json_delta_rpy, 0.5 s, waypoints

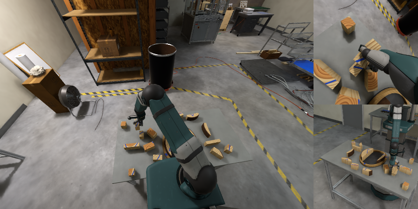R 478 244 133, -60 0 -80, 80 1 -60, 0, tips 72 82 77, 23 52 77, 5 52 80. Base. Camera 17 165 976, 65 -8 -76, -12 -99 0

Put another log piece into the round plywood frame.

{"arm": {"position": {"x": -62.9, "y": -131.3, "z": 7.6}, "rotation": {"roll": -0.1, "pitch": 0.3, "yaw": 4.1}, "thumb": {"thumb_x": -13.5, "thumb_y": 6.2, "thumb_z": -1.8}, "index": {"index_x": -0.2, "index_y": 0.5, "index_z": -0.3}, "middle": {"middle_x": 0.0, "middle_y": -0.3, "middle_z": 0.3}}}
